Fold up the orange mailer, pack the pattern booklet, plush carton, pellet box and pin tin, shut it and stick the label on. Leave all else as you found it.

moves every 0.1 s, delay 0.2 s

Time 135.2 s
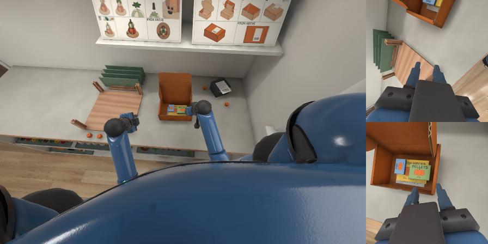C563 R518672359475587543595514528046e553652263 L439652337497577563517563424044e449652234

R523505529494501510500 L533461536516504502500
R520505532494500511500 L534462536515503502500
R516505534494500513500 L534463535514503502500
R513505535493500514500 L534464535513503502500
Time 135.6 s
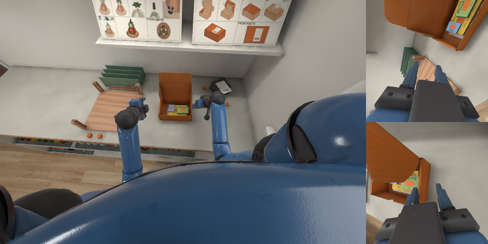C563 R528674372461585535591532525046e553651276 L454635353498560580510580441044e450651245

R508505536492500515500 L535465536512503502500
R501505536491500516500 L536466536511503502500
R493505534490499518500 L538469536510503502500
R486505530489499520500 L539473537509502502500
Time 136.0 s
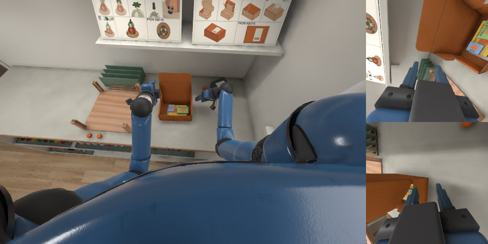C563 R531677388441577525581555520046e557645295 L470619369500544590505589456044e455648260

R479506522489499520500 L540479537507502502500
R474507515489499519500 L542485537505502502500
R471508506489499518500 L542495536503501501500
R472508499490499516500 L539503532501501501500
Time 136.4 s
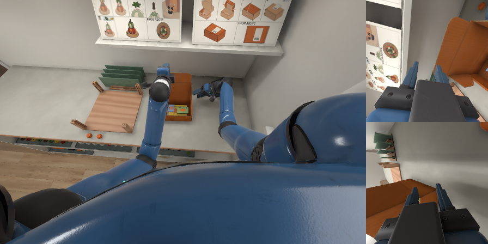C563 R521680399418556509557582508046e560636313 L490609388502534594500594466044e465641274

R478510496492498513500 L529511523498501501500
R486510495494498510500 L519516515496501500500
R493506496497499505500 L509512507
R498502498499500501500
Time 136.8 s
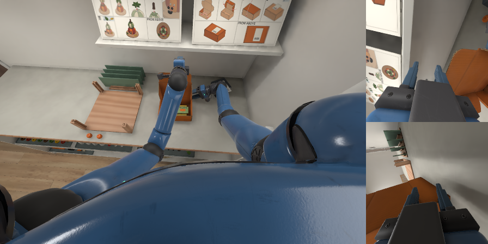C563 R513684397409542502542591500046e559628323 L501614398502537593499593463044e471635282

hold
R500500499
hold
hold
